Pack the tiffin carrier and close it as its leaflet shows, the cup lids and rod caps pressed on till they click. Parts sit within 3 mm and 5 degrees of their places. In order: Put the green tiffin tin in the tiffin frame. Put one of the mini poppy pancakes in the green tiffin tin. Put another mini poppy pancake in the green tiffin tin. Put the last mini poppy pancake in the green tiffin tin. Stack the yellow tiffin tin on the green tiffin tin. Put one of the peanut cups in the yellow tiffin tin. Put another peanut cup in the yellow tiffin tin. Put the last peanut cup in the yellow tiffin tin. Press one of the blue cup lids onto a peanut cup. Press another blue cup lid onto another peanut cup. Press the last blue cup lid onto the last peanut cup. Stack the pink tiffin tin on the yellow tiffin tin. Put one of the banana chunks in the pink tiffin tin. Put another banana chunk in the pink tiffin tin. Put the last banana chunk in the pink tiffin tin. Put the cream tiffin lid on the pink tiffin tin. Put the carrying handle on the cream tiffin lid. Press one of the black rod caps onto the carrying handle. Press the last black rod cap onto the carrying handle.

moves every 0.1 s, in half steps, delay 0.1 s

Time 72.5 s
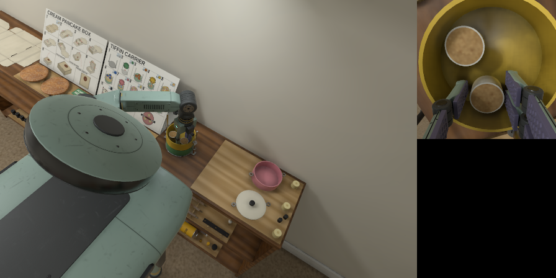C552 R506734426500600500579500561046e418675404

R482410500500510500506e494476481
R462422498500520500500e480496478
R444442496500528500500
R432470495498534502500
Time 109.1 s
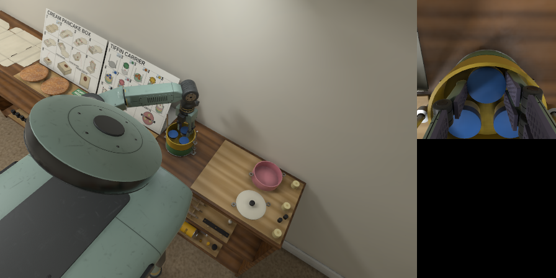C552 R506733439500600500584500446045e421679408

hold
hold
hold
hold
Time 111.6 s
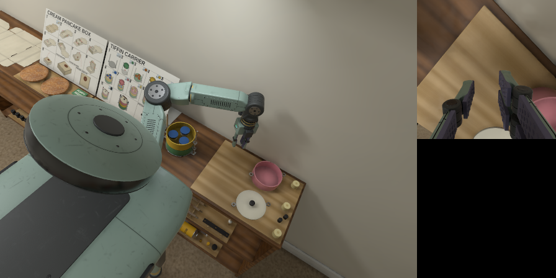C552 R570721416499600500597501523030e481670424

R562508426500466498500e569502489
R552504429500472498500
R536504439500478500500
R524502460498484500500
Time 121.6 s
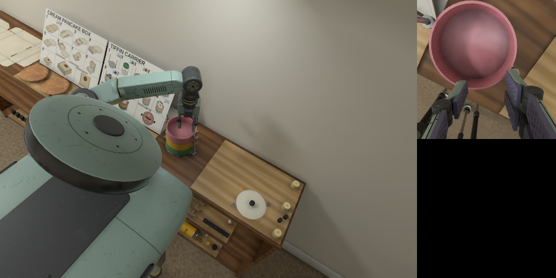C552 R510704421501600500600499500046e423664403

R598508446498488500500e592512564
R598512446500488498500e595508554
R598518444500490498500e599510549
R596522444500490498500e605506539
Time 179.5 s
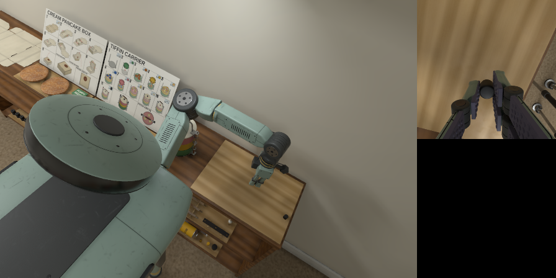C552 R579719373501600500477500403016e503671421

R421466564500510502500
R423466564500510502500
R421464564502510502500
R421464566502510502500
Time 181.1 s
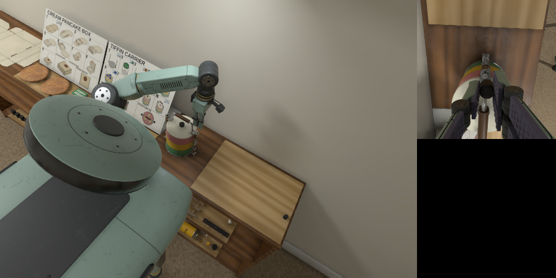C552 R520697421500600500452500412016e436668414

hold
hold
R502520500
R502540500
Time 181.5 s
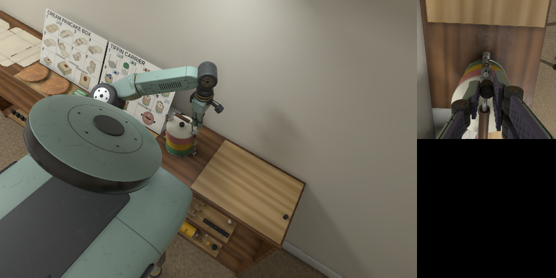C552 R519697422500600500452500412016e435669414

R502548502
R500538500
R500526500
R500520500
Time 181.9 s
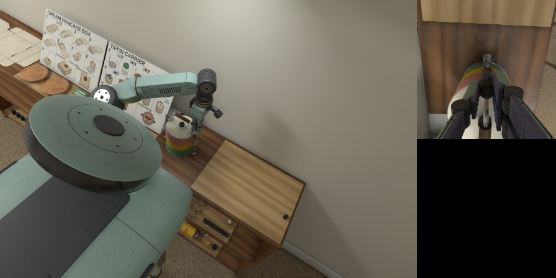C552 R520706422500600500452500412016e434673415

R500518500
R500520500
R500516500
R500512500
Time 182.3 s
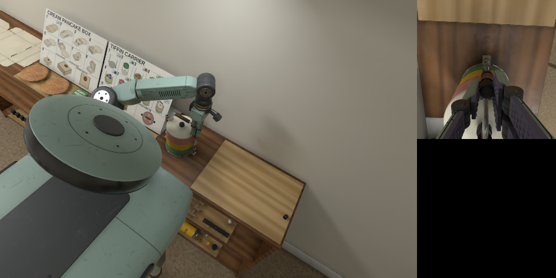C552 R520710422500600500452500412016e433675415

R500512500
R500512500
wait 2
R500506500
R500502500
R500500500
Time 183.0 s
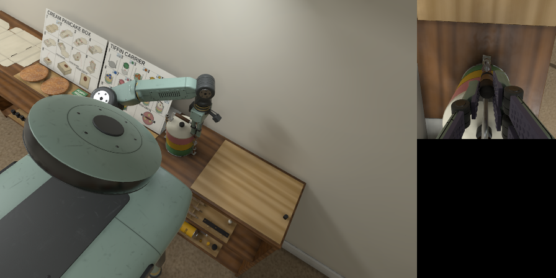C552 R519710422500600500452500412016e433675415

R500500500500500500511
hold
hold
R500498500
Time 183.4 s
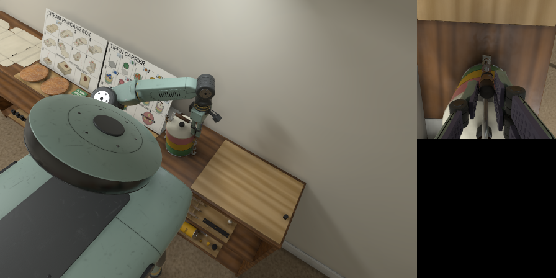C552 R519711422500600500452500412022e433675415

R500494500
R502468498
R511444493500500500507
R537442474
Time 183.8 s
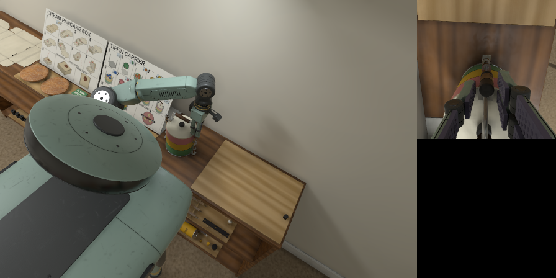C552 R519708422500600500452500412027e434674415

R563460454
R580490442
R585518438
R589534435
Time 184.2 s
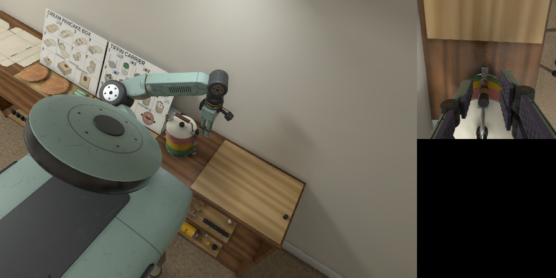C552 R531700414499600500452500412034e445665417

R591538435e588498523
R589536435e596514526
R587536437e594512520
R587536437e601518517
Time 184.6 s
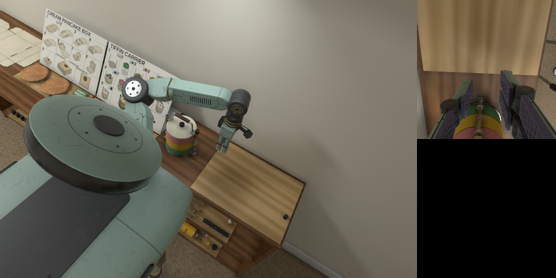C552 R549707400499600500452500412034e464664421

R589536435e609526513
R589538435e608522503
R591538435
R589536437
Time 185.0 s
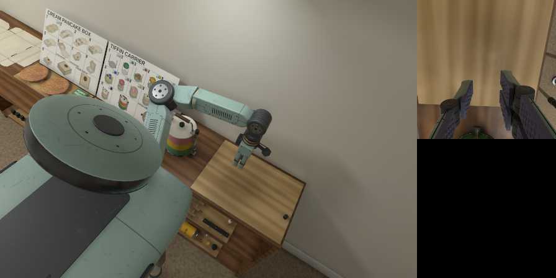C552 R567714387499600500452500412034e486667423

R591536435
R589536437e599528476
R587536437e603546475
R589538435e602542464
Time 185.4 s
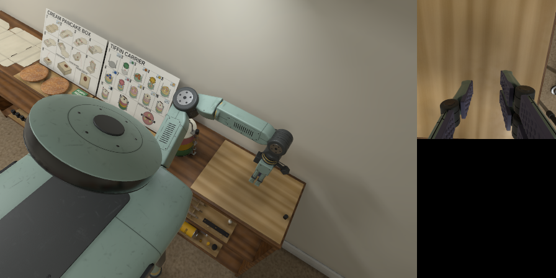C552 R586721374499600500452500412034e508669418

R589538435
R589536437
R587534439
R585534440
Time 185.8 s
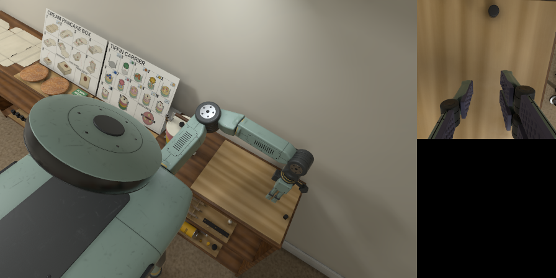C552 R604729361499600500452499412034e529676408

R578534444
R561526458
R541518472
R521508488
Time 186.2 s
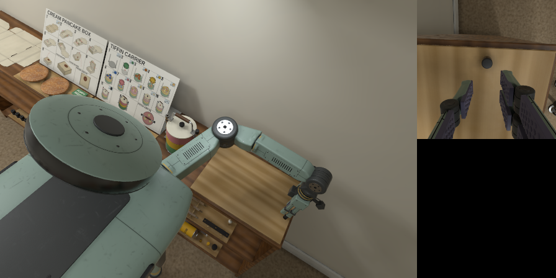C552 R620735349499600500452499412034e543680396

hold
hold
hold
R500522500
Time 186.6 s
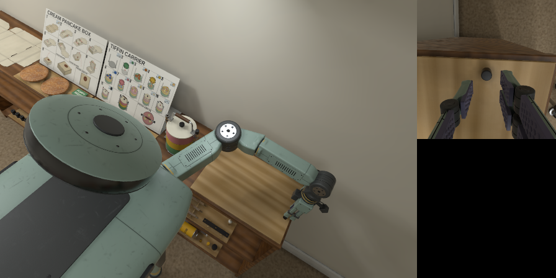C552 R622736348499600500452500412034e545681394

R500544500
R500556500
R500552500
R500540500
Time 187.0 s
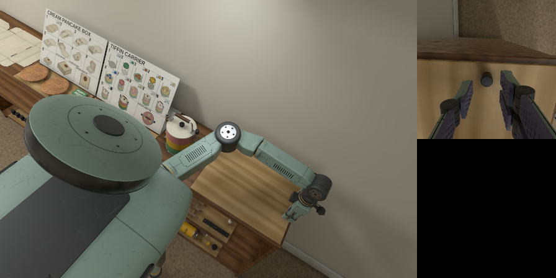C552 R622743348499600500452500412034e546684395

R498530502
R500514500
R500504500
hold
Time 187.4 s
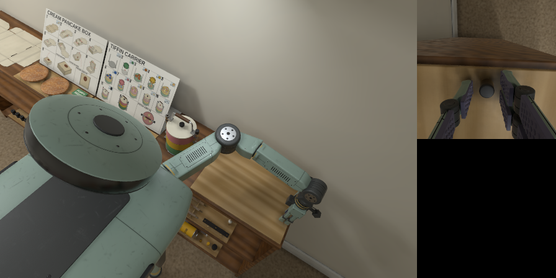C552 R622750348499600500452500412034e546687396

R500500500500500498475
hold
R500500500500500500500
hold
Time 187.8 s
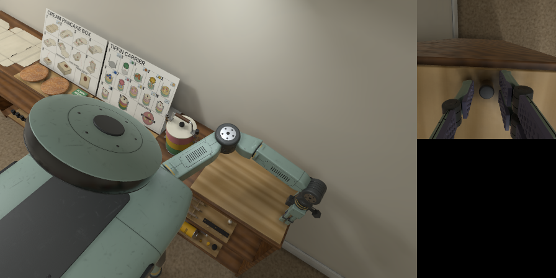C552 R622750348500600500452500412028e546687396

hold
hold
hold
hold
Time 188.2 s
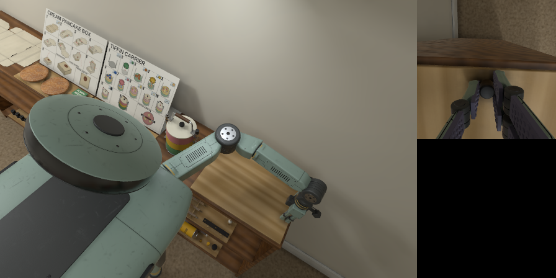C552 R622750348500600500452500412016e546687396

hold
hold
R498472502
R493442505
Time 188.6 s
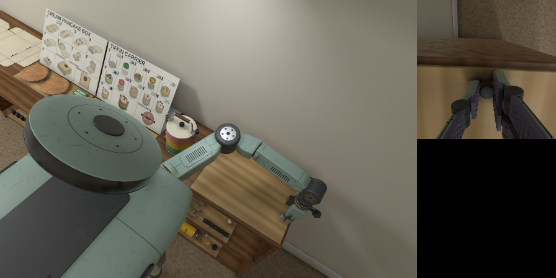C552 R622750348500600500452500412016e546687396

R478418516
R459416528
R442420540
R431434549
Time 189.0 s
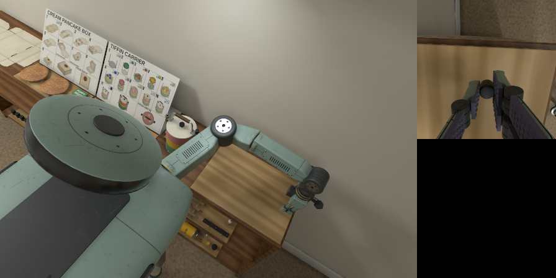C552 R616733352501600500452501412016e541680398

R422444554
R420448556
R420448558
R420452558
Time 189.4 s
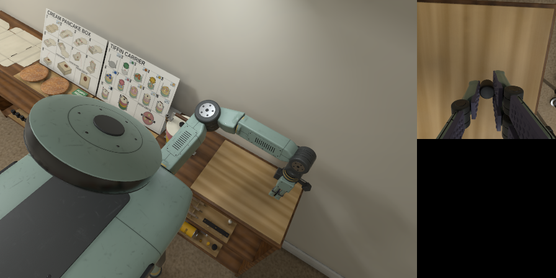C552 R601721363501600500452501412016e526673409

R418454558
R415456560
R415460560
R415464560e412502531
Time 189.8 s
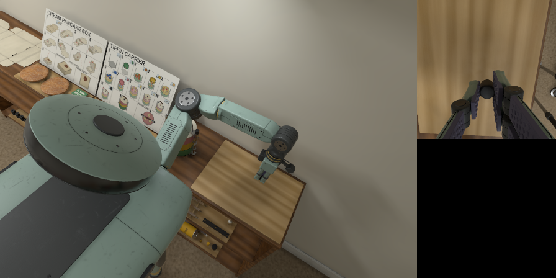C552 R583712375501600500452501412016e508668417

R413468559
R411472561
R411476563
R411478563
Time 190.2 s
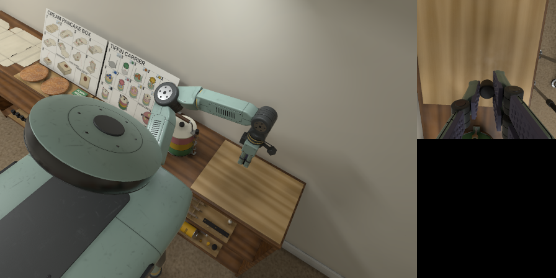C552 R565705387501600500452501412016e489669423

R411478565
R411478563e400502498
R411480561e395490485
R411480561e397494481
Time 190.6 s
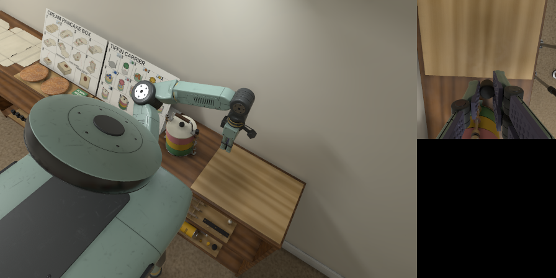C552 R547701400501600500452500412016e468671425

R409478563e396488471
R409478565e403488466
R413478561e408482456
R411478563e418492459
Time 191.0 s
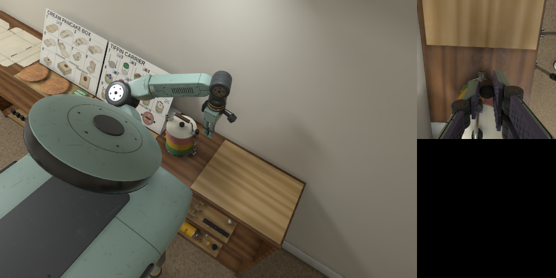C552 R528696413500600500452500412016e447669419

R413478561e426490456
R413478563e432490455
R411478561e440494458
R413480561e446488454
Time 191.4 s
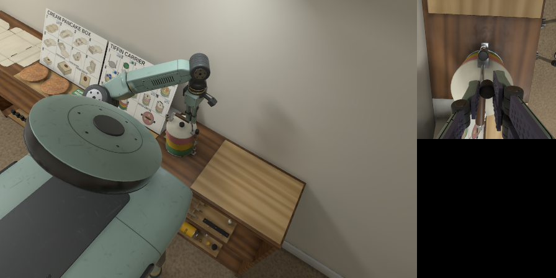C552 R510691426501600500452500412016e430667410

R411482563e452492457
R413490561e460492460
R424514552e462498464
R441536542e466510474
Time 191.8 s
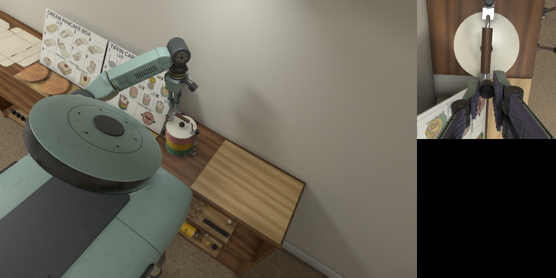C552 R492689438501600500452500412016e420666401

R465546527
R487540511
R498524502
hold
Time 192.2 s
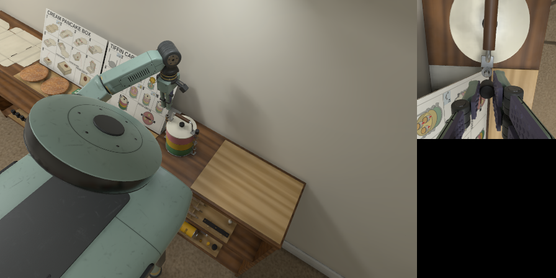C552 R485697443500600500452500412016e415669398

R500502500
hold
hold
hold
R500520500
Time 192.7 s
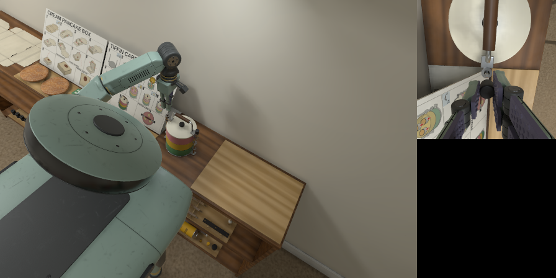C552 R485698443500600500452500412016e414670398

R500540502
R500546502
R500536500
R500526498
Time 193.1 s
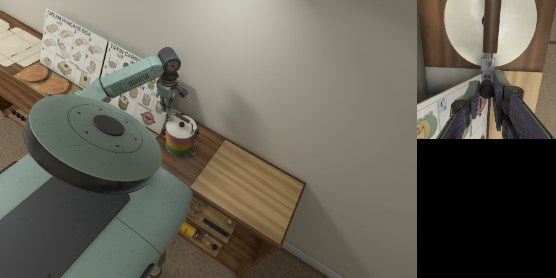C552 R485704443500600500452500412016e413673398

R500520500
R500518500e496500496
R500520500e497488490
R500516500e497484488
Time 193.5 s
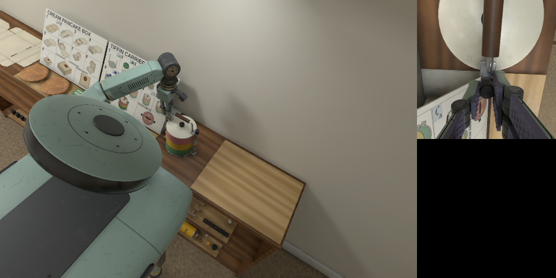C552 R485709443500600500452500412016e412675398

R500512500e497486490
R500512500e499494494
R500512500
hold
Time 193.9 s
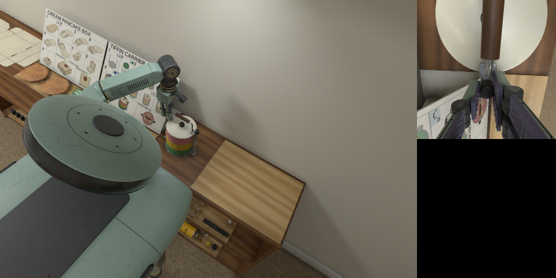C552 R485710443500600501452501412016e411672396

hold
R500508500
R500502500
R500500500
R500500500498500500511
hold
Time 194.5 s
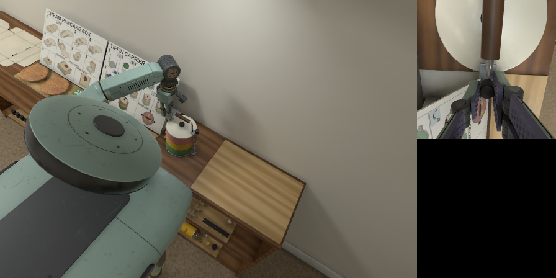C552 R485710443500600501452501412016e411672396

hold
R500498500
R500494500
R498472500
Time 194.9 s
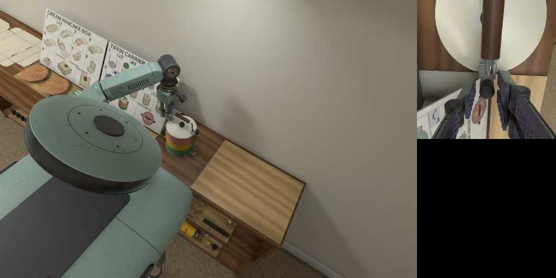C552 R485710443500600500452500412027e412672396

R492448497
R475428491
R452426483500500500540e485486472
R428440472500500500540
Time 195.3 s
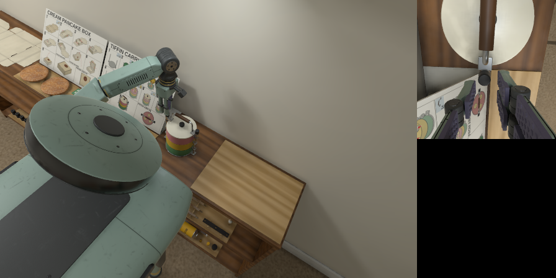C552 R483701442500600500452500412027e412668394

R415462467500500500540e456498437
R411478467500500502535e455494427
R419484469e463494432
R440490478e475502453
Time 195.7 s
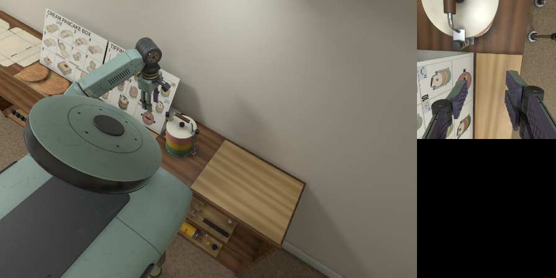C552 R467691436500600501452501412052e404667382

R457494484e483506468
R479498492e492504485
hold
hold
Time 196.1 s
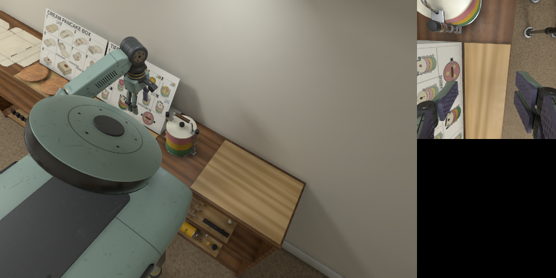C552 R457690432500600500452500412070e400668374

hold
hold
hold
hold
